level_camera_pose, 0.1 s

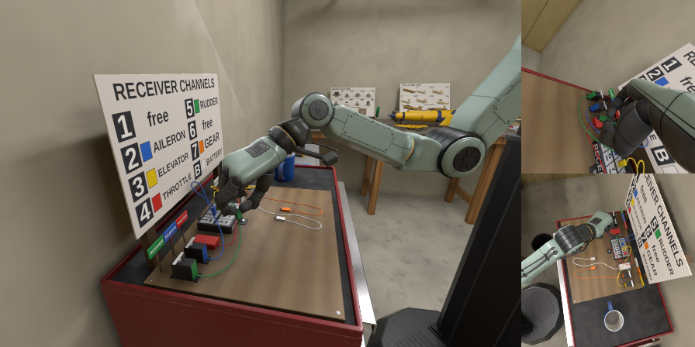R -58 266 432, -34 94 6, -76 -24 -61, 0, tips 23 43 128, 25 69 131, 8 54 76, -14 52 67. Camera 345, -1 38 92, 100 2 0
R486567358466594506424476439000t500500500i500500500m500500500r500500500

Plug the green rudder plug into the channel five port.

R484566361450586512440476424000t501505498i501495498
